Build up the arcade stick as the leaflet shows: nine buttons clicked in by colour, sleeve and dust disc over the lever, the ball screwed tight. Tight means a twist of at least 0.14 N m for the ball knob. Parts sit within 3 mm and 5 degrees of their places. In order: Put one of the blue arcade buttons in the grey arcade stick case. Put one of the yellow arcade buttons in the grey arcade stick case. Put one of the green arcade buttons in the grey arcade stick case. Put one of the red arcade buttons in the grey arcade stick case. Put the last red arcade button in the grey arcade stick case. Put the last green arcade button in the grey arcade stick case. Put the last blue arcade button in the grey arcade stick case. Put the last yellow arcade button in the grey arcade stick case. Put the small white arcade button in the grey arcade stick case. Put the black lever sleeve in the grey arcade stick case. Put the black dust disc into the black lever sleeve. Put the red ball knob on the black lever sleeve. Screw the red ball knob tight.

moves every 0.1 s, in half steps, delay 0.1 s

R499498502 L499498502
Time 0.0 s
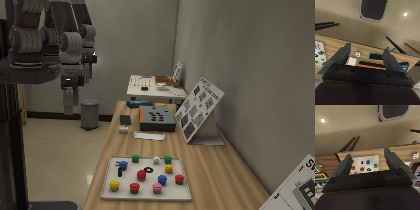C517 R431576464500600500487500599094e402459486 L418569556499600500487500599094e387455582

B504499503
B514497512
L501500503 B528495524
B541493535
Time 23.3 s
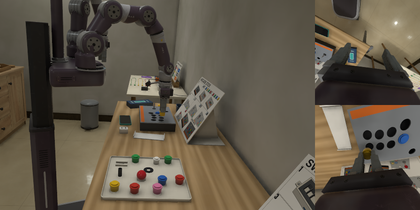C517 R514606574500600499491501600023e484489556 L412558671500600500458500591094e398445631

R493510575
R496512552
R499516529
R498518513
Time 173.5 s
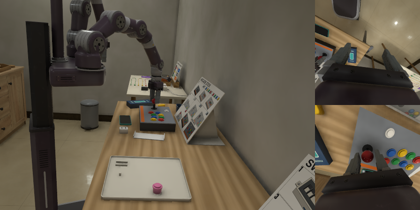C517 R502609623500600500558500419043e473503583 L412558672500600500458500591094e398445632

R499498497500500500460
R499498497500500500460
R499498497500500500466
hold
R499498497500514500500
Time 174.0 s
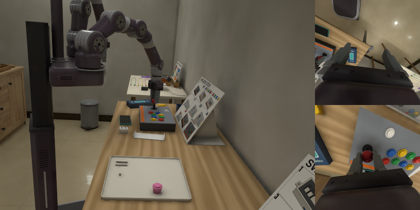C517 R502609623500600500558500419033e473503583 L412558672500600500458500591094e398445632

R499498497500540500500
R499498497500566500500
R499498497500590500500
R499498497500604500500
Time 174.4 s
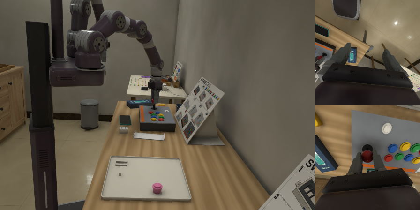C517 R502609623500600500535500406032e473503583 L412558672500600500458500591094e398445632

R499498497500606500500
R499498497500608500500
R499498497500608500500
R499498497500608500500
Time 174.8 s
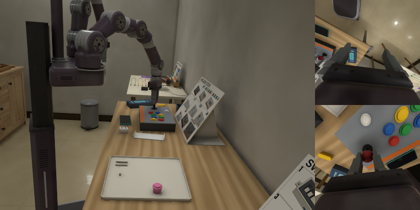C517 R502609623500600500459500409032e474503583 L412558672500600500458500591094e398445632

R499498497500608500500
R499498497500606500500
R499498497500608500500
R499498497500608500500
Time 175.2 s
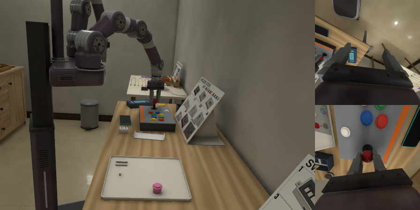C517 R502609623500600500406500466032e474503583 L412558672500600500458500591094e398445632

R499498497500610500500
R499498497500608500500
R499498497500608500500
R499498497500606500500
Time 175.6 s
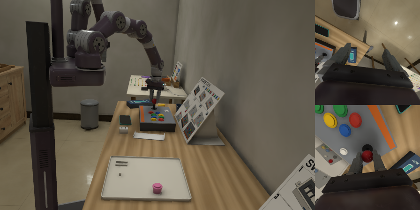C517 R502609623500600500410500544032e474503583 L412558672500600500458500591094e398445632

R499498497500608500500
R499498497500608500500
R499496497500608500500
R499496497500608500500
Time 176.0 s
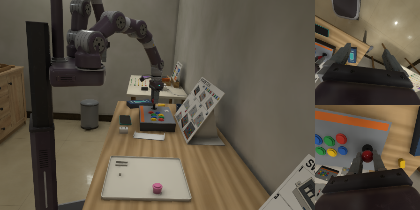C517 R502609623499600500468500595032e474503583 L412558672500600500458500591094e398445632

R499496497500608500500
R499496497500608500500
R499496497500608500500e496506495 Le500498500
R499496497500608500500
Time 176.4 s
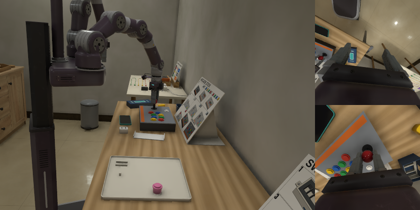C517 R502609623500600500545500589032e474503583 L412558672500600500458500591094e398445632

R499496497500608500500
R499496497500608500500
R499496497500608500500
R499496497500598500500
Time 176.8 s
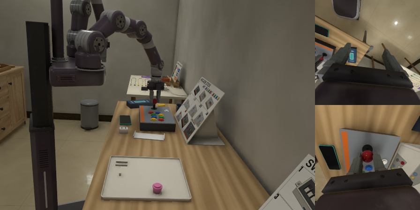C517 R502609623500600500595500530032e473503582 L412558672500600500458500591094e398445632

R499496497500582500500
R499496497500554500500
R499496497500526500500
hold
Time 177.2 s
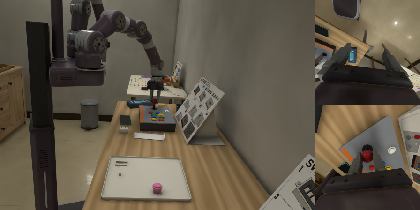C517 R502609623500600500596500471032e473503582 L412558672500600500458500591094e398445632

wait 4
R499494497
hold
hold
R499496497500500500511
R499498497500496500500
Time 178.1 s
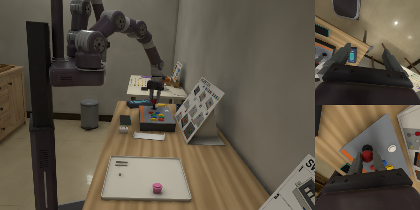C517 R502609623500600500595500469032e473503582 L412558672500600500458500591094e398445632

R499498497500474500500
R499500497500446500500
R499500497500420500500
R499498497500402500500
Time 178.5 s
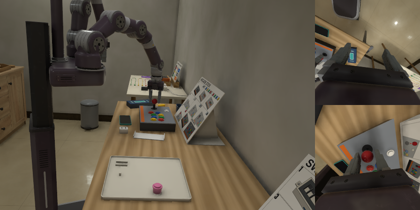C517 R502609623500600500600500495043e473503582 L412558672500600500458500591094e398445632

R497498496500394500500
R499498497500392500500
R499498497500392500500
R499498497500392500500
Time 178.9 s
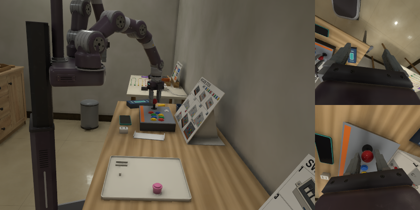C517 R502609623500600500575500566043e473503582 L412558672500600500458500591094e398445632

R499498497500390500500
R499498497500392500500
R497498496500394500500
R497498496500394500500
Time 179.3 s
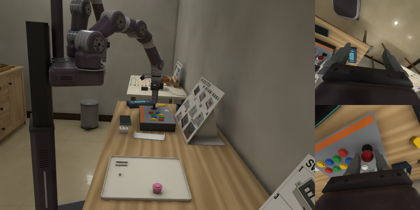C517 R502609623500600500505500600043e473503583 L412558672500600500458500591094e398445632

R499498497500392500500
R499498497500394500500
R499498497500392500500
R499498497500392500500
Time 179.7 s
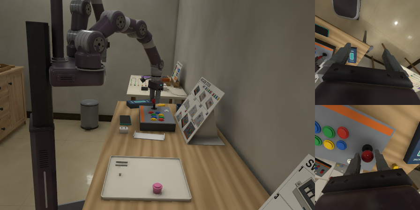C517 R502609623500600500432500573043e473503583 L412558672500600500458500591094e398445632

R499498497500392500500
R499498497500392500500
R499498497500392500500
R499498497500394500500
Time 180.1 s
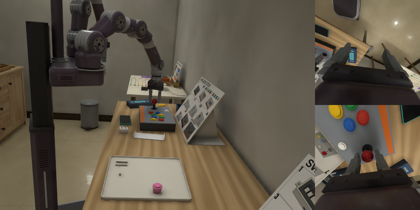C517 R502609623499600500400499502043e474503583 L412558672500600500458500591094e398445632

R499498497501392498500
R499498497501392498500
R499498497500392500500
R499498497500394500500
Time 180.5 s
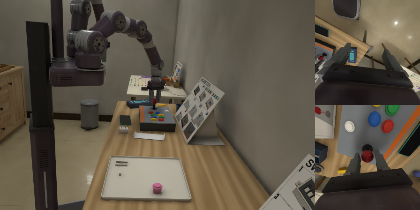C517 R502609623500600500429500430043e474503583 L412558672500600500458500591094e398445632

R501498498501392498500
R499498497501394498500
R499498497500392500500
R499498497500396500500
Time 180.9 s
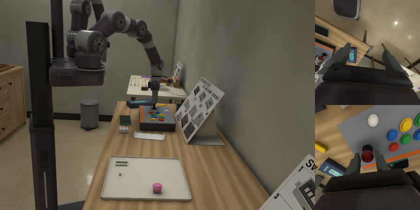C517 R502609623500600500500500400043e474503583 L412558672500600500458500591094e398445632

R499498497500410500500
R499498497500430500500
R499498497500460500500
hold
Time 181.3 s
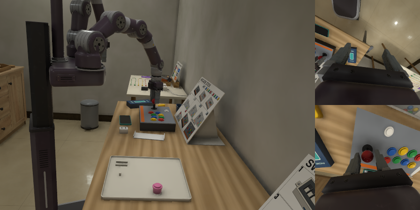C517 R502609623500600499557499418043e474503583 L412558672500600500458500591094e398445632

hold
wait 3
R499500497
hold
hold
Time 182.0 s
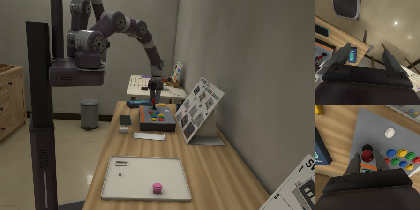C517 R502609623500600499558499419043e474503583 L412558672500600500458500591094e398445632

hold
R498498499502500501460
R498498499502500501460
R499498497500500500460
hold
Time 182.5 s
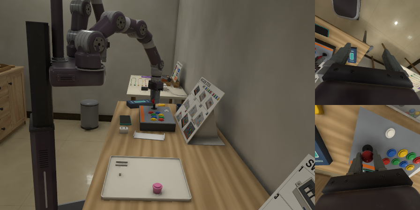C517 R502609623500600500558500419033e474503583 L412558672500600500458500591094e398445632

R499498497500514500500
R499498497500540500500
R499498497500568500500
R499498497500590500500
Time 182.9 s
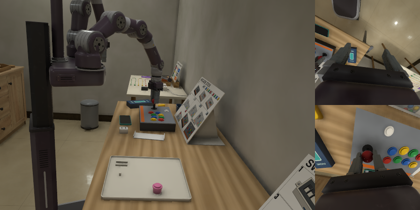C517 R502609623500600500547500412033e474503583 L412558672500600500458500591094e398445632

R499498497500602500500
R499498497500608500500e496508498 Le500498500
R499498497500606500500
R499498497500608500500
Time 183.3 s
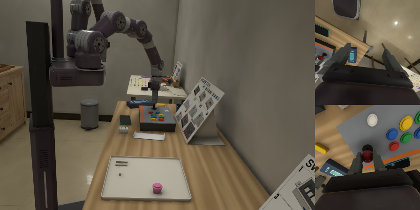C517 R502609623500600500478500403033e474503583 L412558672500600500458500591094e398445632

R499498497500608500500
R499498497500608500500
R499498497500608500500
R499498497500608500500
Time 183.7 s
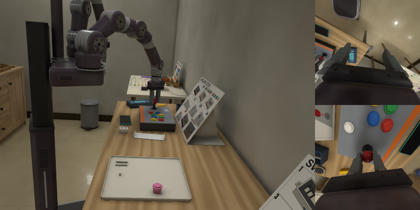C517 R502609623500600500415500448033e473504582 L412558672500600500458500591094e398445632

R499498497500606500500
R499498497500608500500
R499498497500608500500
R499498497502608501500
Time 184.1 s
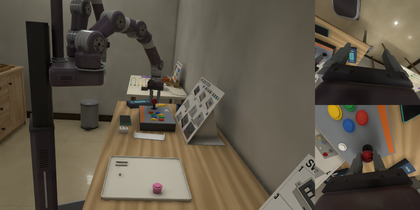C517 R502609623500600500403500525033e473503583 L412558672500600500458500591094e398445632

R499498497502608501500
R499498497500606500500
R499498497502608501500
R499498497502608501500
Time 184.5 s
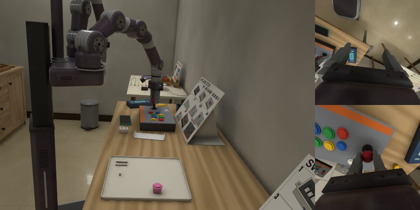C517 R502609623500600500450500586033e473503583 L412558672500600500458500591094e398445632

R499498497502608501500
R499498497502608501500
R499498497502606501500
R499498497502606501500
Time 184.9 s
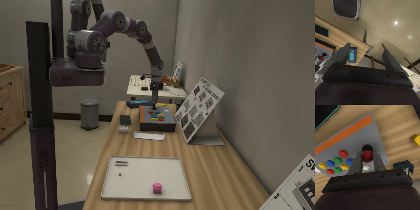C517 R502609623500600500527500596033e474503583 L412558672500600500458500591094e398445632

R499498497500608500500
R499498497501608498500
R499498497501610498500
R499498497500608500500
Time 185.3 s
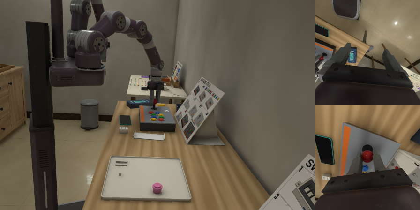C517 R502609623500600500588500548033e474503583 L412558672500600500458500591094e398445632

R499498497500596500500
R499498497501582498500
R499498497501554498500
R499498497500526500500
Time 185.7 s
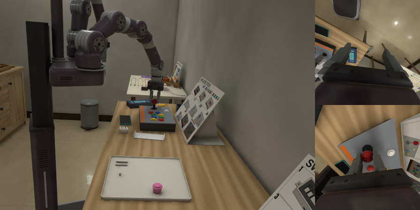C517 R502609623500600500598500480033e474503583 L412558672500600500458500591094e398445632

hold
hold
R499498497501500498511
R499500497501494498500
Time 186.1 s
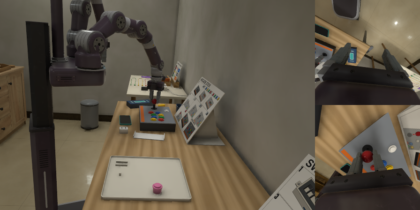C517 R502609623500600500595500469033e474503583 L412558672500600500458500591094e398445632

R498500499500472500500
R498498499500444500500
R499498497500418500500
R499498497500398500500
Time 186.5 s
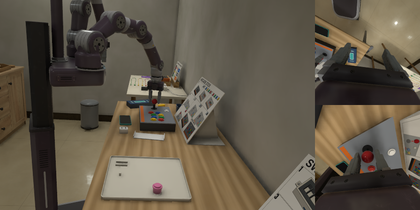C517 R502609623500600500599500489044e474503583 L412558672500600500458500591094e398445632

R499498497500388500500
R499498497500386500500
R499498497500388500500
R499498497500390500500
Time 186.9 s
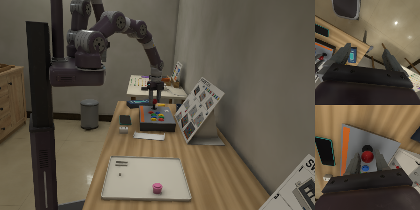C517 R502609623500600500578500563044e474503583 L412558672500600500458500591094e398445632

R499498497500388500500
R499498497500388500500
R499498497500388500500
R499498497500390500500e497508496 Le500498500
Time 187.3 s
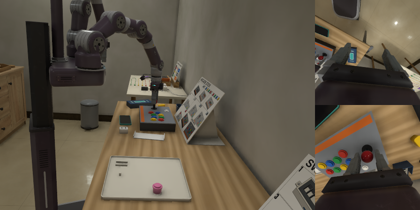C517 R502609623500600500506500600044e474503583 L412558672500600500458500591094e398445632

R499500497500388500500
R499498497500388500500
R497498496500388500500
R499498497500388500500
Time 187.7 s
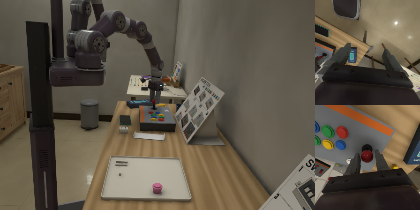C517 R502609623500600500431500572044e473504582 L412558672500600500458500591094e398445633

R499498497500388500500
R499498497500388500500
R499498497500388500500
R499498497500386500500
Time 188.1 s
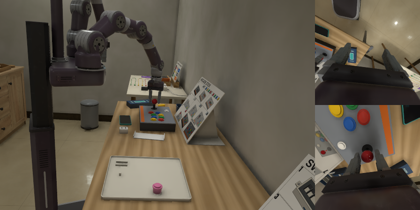C517 R502609623499600500400499499044e473504583 L412558672500600500458500591094e398445633

R499498497501386498500
R499498497501388498500
R499498497500388500500
R499498497500388500500
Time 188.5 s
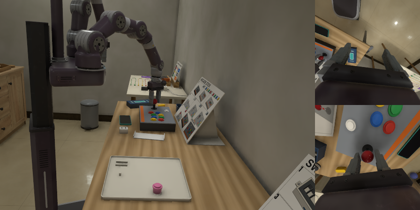C517 R502609623500600500433500425044e473504583 L412558672500600500458500591094e398445633

R499498497500390500500
R499498497500390500500
R499498497501404498500
R499498497501428498500
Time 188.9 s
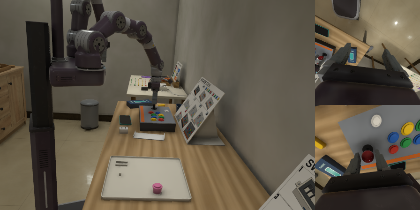C517 R502609623500600499510499400044e473504583 L412558672500600500458500591094e398445633

R499498497500460500500
hold
hold
hold
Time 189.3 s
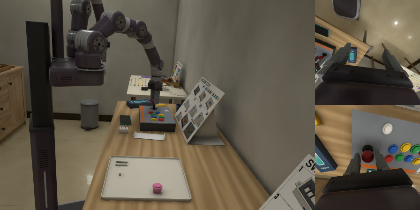C517 R502609623500600499543499410044e473504583 L412558672500600500458500591094e398445633

R499498497502500501492
hold
R499498497500500500492
hold
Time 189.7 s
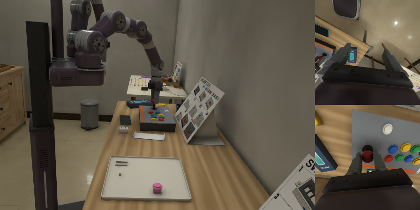C517 R502609623500600500543500410034e474504583 L412558672500600500458500591094e398445633

R498498499500500500492
hold
R498498499500516500492
R498498499500542500500
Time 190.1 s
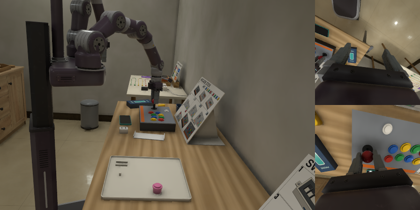C517 R502609623500600500542500409033e474504583 L412558672500600500458500591094e398445633

R498498499500570500500
R498498499500594500500
R498498499500608500500
R498498499500610500500
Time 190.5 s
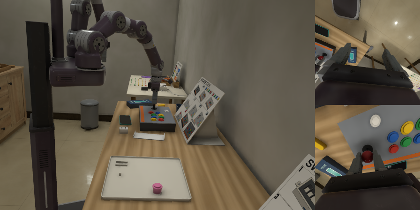C517 R502609623500600500487500401033e474504583 L412558672500600500458500591094e398445633

R498498499500612500500
R498498499500612500500
R498498499500612500500
R498498499500614500500
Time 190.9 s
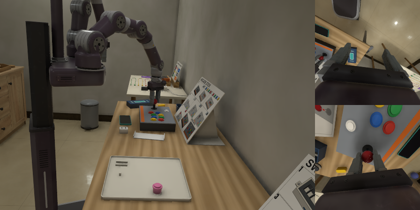C517 R502609623500600500419500441033e474503583 L412558672500600500458500591094e398445633

R498498499500614500500
R498498499500612500500
R498498499502614501500
R498498499502610501500
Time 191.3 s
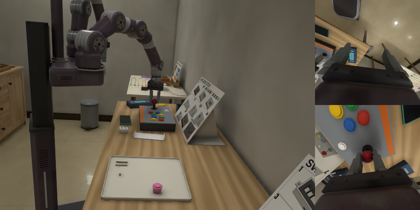C517 R502609623500600500402500520033e474503583 L412558672500600500458500591094e398445633

R500498500500612500500
R500498500502612501500
R500498500502612501500
R500498500500610500500
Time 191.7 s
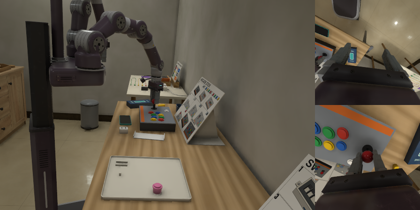C517 R502609623500600500449500586033e474503583 L412558672500600500458500591094e398445633

R500498500501610498500
R500498500503610499500
R500498500502612501500
R501498498500612500500e497504496 Le502500501
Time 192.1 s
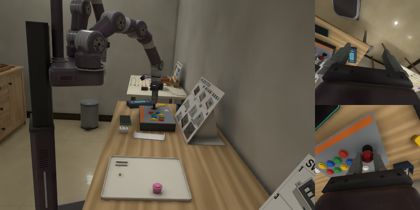C517 R502609623500600500528500596033e474503583 L412558672500600500458500591094e398445633

R501498498501612498500
R501498498501612498500
R499498497501612498500
R499498497501612498500
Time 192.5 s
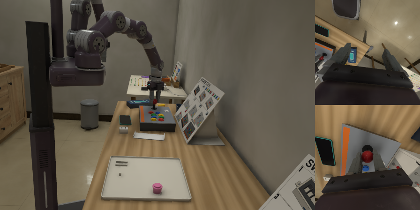C517 R502609623500600500589500545033e474504583 L412558672500600500458500591094e398445633

R499498497500598500500
R499496497500576500500
R499496497501556498500
R499498497501540498500
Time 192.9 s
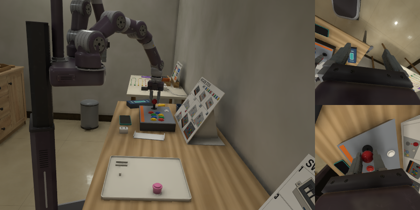C517 R502609623500600500599500483033e474504583 L412558672500600500458500591094e398444633

R499498497500526500500
hold
hold
R499498497500506500518
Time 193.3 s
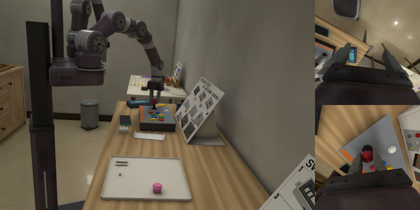C517 R502609623500600500596500471033e474504583 L412558672500600500458500591094e398444633

hold
hold
hold
R499496497
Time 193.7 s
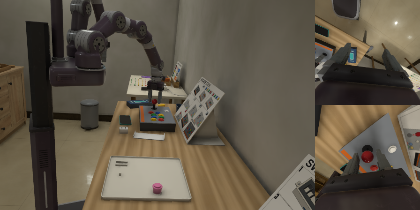C517 R502609623500600500595500469051e474504583 L412558672500600500458500591094e398444633

R499488497
R499478497
R497458496
R496440495
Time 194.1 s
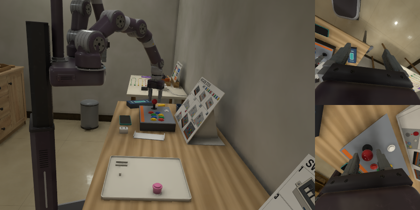C517 R502606623500600500595500468051e473502582 L412558672500600500458500591094e398444633

R489422486
R479416471
R465424451
R452442435
